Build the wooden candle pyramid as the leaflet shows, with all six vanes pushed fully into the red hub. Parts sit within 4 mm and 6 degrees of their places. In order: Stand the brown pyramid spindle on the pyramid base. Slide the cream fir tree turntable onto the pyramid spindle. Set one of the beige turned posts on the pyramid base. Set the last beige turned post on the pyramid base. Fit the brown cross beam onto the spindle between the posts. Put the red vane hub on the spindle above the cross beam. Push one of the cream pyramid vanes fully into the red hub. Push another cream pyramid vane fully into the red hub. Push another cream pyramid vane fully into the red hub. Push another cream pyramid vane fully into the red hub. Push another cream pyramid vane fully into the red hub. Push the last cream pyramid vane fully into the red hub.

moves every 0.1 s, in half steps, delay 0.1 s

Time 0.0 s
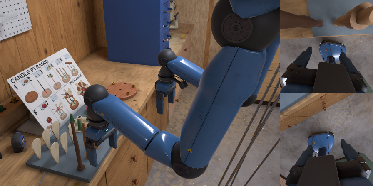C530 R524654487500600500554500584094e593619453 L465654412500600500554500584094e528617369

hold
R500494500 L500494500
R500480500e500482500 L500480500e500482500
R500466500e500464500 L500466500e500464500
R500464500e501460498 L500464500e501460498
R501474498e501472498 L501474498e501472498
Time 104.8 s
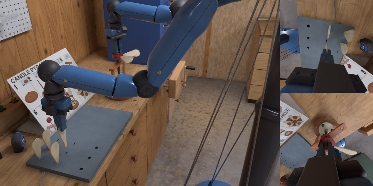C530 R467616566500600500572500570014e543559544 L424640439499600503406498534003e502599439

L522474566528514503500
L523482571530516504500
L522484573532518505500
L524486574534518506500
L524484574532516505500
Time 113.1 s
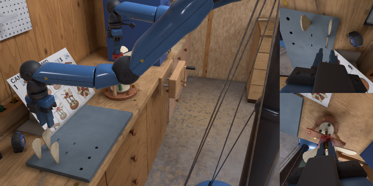C530 R467616566500600500475500597014e544560543 L405645445500600503406499534025e484585442

L497500494497498501500
L500500500
hold
hold
hold
L499514502
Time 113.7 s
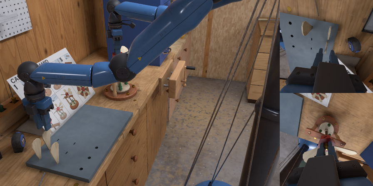C530 R467616566500600500475500597014e544560543 L404646443500600500405500533025e484584442

L497530501499500502500
L498534499
L500530500
L500516500
L500504500
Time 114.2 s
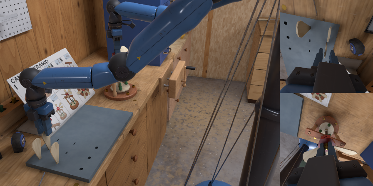C530 R467616566500600500475500597014e544560543 L404653443500600500405500532025e483584442

hold
hold
L502500501500500500475
hold
hold
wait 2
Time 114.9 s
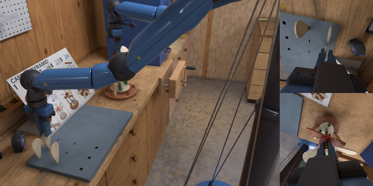C530 R467616566500600500475500597014e544560543 L404653443499600500405500533004e484584442

hold
L500486500
L500464500
L501446503
L505438508503502499500
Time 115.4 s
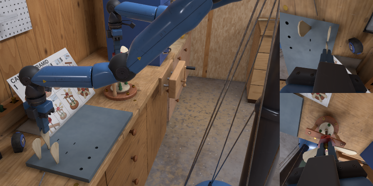C530 R467616566500600500475500597014e544560543 L404646443499600500405499533003e484585442

L515444523511506502500
L525460545521510503500
L533474561528514503500
L538482566531516502500
L538486569532518505500
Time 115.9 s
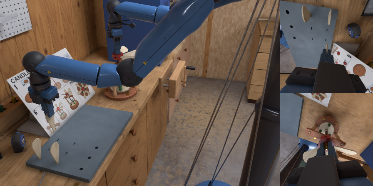C530 R467616566500600500475500597014e544560543 L411636456497598520409489541003e491591442

L538486569532518505500
L538486569533516503500
L538484566533516503500
L539484567532518505500
L539484567532518505500
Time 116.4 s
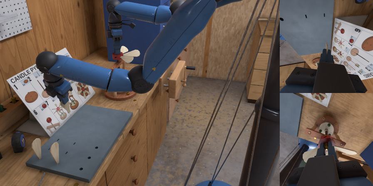C530 R467616566500600500475500597014e544560543 L421632475498588548418471549003e500598443

L538482566532516505500
L538482566532516505500
L540482565533518503500
L540482565533518503500
L540482565532516505500
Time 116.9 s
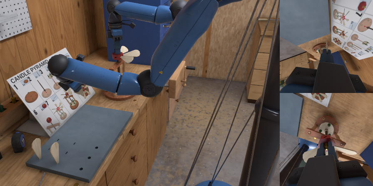C530 R467616566500600500475500597014e544560543 L431627493504570572428453550003e507602445

L540480565532516505500
L540480563532516505500
L540480563532516505500
L541482564532516505500
L541480564532518505500
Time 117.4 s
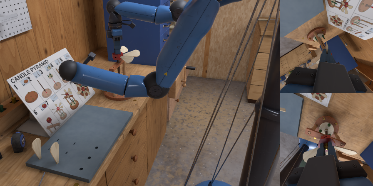C530 R467616566500600500475500597014e544560543 L442622511513546588438435544003e513604447

L541480561530518504500
L542480559530516504500
L542480559532516505500
L541482561530516504500
L536486558523512504500
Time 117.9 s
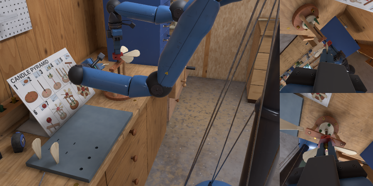C530 R467616566500600500475500597014e544560543 L453617528527520594448421532003e515605451

L526494550512506503500
L516500535506502501500
hold
R500500500
hold
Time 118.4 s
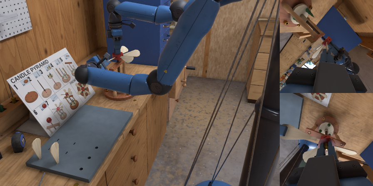C530 R467616566500600500475500597014e544560543 L457616536529515595450418528003e515605453

hold
L500500500
hold
L504498505500502500500
L507498509
L506498510498502499500
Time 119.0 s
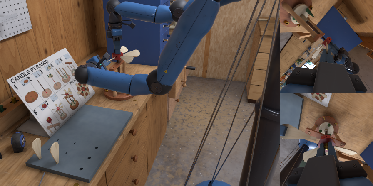C530 R467616566500600500475500597014e544560543 L457616536530515594450418528003e515605454

L506500510
L506500510500502500500
L506500510
L503500511
L503502511
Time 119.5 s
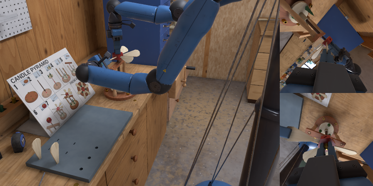C530 R467616566500600500475500597014e544560543 L459616539531515594450419530003e515604455

L504502509
L504500509
L505500512
L504500509
L502500504
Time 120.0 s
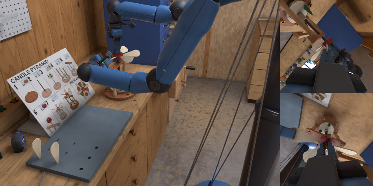C530 R467616566500600500475500597014e544560543 L460616542531515594450418530003e515604456

hold
hold
L501500503500500500522
hold
hold
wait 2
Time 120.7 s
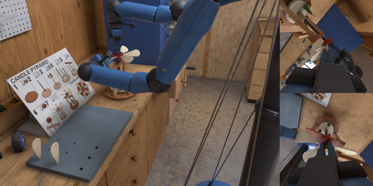C530 R467616566500600500475500597014e544560543 L460616543531515594450418529017e515604456

L500500500
L496498491
L489494468
L481492442498498499500
L472498421491496499500
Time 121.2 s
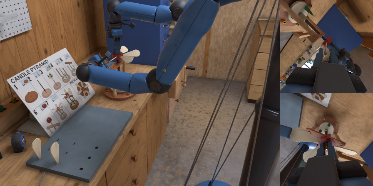C530 R467616566500600500475500597014e544560543 L457616536530516594450419530025e515604454

L468506409483492497500
L467516414477486496500
R500500500500496500500 L469522422470484496500
R502500501500490500500 L470524424468484495500
R502500501500482500500 L470526424468484495500
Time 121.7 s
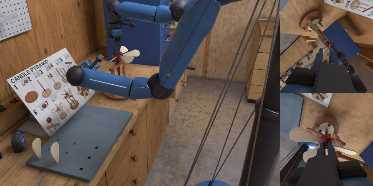C530 R467616566500600500473500596014e544560543 L450619515521533592444427539025e516606448

R500500500500472500500 L470526424468484495500
R500500500501468498500 L470526424468482495500
R500500500501466498500 L469526422468482495500
R500500500500466500500 L469524422468484495500
R500500500500466500500 L469524422468484495500
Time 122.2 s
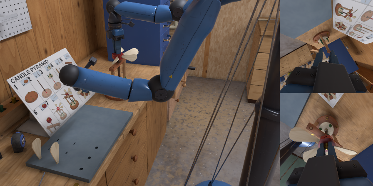C530 R467616566501600500445500583014e543559543 L441627491508561579432446549025e515605442

R500500500500466500500 L471524423468484495500
R500500500500466500500 L472524421468482495500
R500500500500466500500 L472522421467482497500
R500500500500468500500 L472522421467484497500
R500500500500468500500 L471522418468484495500
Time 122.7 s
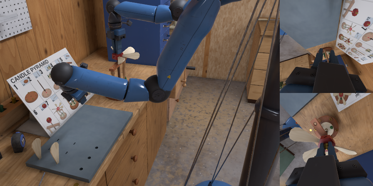C530 R467616566501600500421500561014e543559543 L433634469500581558422464551025e511604439

R500500500500466500500 L471522418468482495500
R500500500500466500500 L471522418468482495500
R503500499500466500500 L471522418468484495500
R503500499500468500500 L473522419468484495500
R500500500500476500500 L473520419467484497500
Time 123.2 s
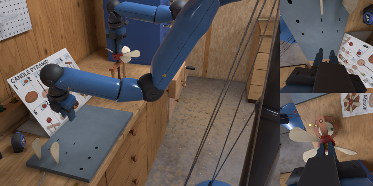C530 R467616566501600501406500533014e544560543 L426640447498595532412483545025e505600436

R500500500500484500500 L473520419467484497500
R500500500500492500500 L473518419468482495500
L476518423470484496500
L480514439476488497500
L488510458482492499500
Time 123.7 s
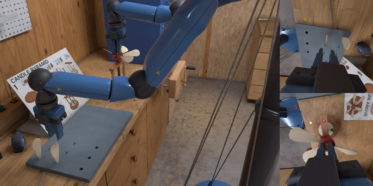C530 R467616566500600501403500526014e543559543 L419645426500600505406498534025e498596434

L493504480489496498500
hold
hold
hold
L499516497501500503500
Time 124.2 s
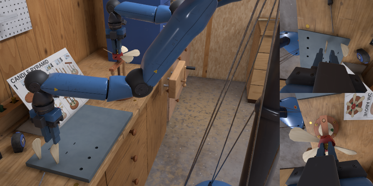C530 R467616566500600501404500526014e543559543 L419645423501600500405501532025e497595434

L498532496
L499536497
L500530500
L502518501
hold
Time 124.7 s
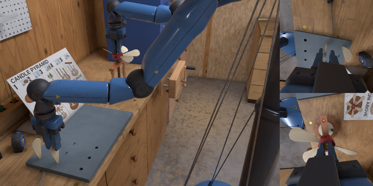C530 R467616566500600501404500526014e543559543 L418653423500600500405500532025e498596434

hold
hold
L500500500500500500475
hold
hold
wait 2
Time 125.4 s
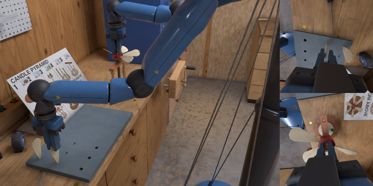C530 R467616566500600501404500526014e543559543 L418653423499600500405499532004e498596434

hold
L500486500
L500464500
L501446503502500501500
L504438509504502500500
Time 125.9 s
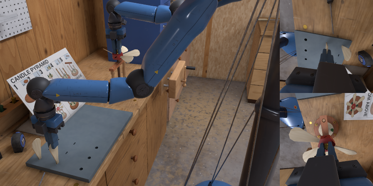C530 R467616566500600501404500526014e543559543 L418648423499600500405499532003e498596434

L510442527509506501500
L519458555520512502500
L525476575528514503500
L527482581530516504500
L528484583532516505500
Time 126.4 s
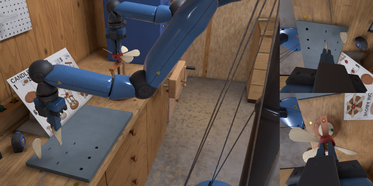C530 R467616566500600501404500526014e543559543 L422637436497599517409491540003e502598436

L528486583533516503500
L528486583533518503500
L528484583533518503500
L529484584533516503500
L529482584532516505500
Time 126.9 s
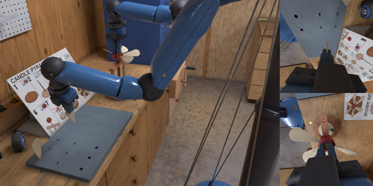C530 R467616566500600501404500526014e543559543 L430632459498589545417474549003e508602438

L529482582532516505500
L529482582535516504500
L530482580535516504500
L530482580532516505500
L530482580532518505500
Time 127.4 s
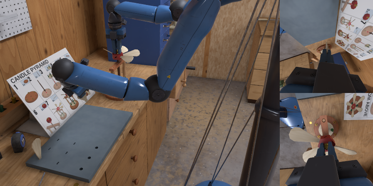C530 R467616566500600501404500526014e543559543 L437627482503571570426454550003e513605441

L530480580532518505500
L530480580532516505500
L531480578533516503500
L532480577533516503500
L532480577532516505500
